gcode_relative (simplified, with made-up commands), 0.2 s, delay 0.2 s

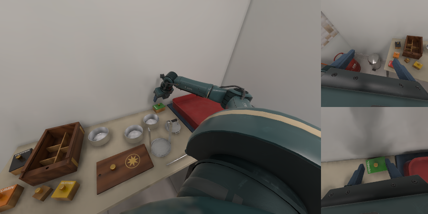R 534 -511 99, 52 -12 -85, -23 -97 -1, 60. L 316 372 404, 86 11 -50, -11 -92 -38, 110. Base. Head -46 36. Camera 90 -63 488, 56 -58 -59, -72 -69 0

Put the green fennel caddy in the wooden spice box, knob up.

T1 G91 G1 X2.7 Y-1.5 Z-18.5 A-0.4 B-0.3 C0.0 S29.0
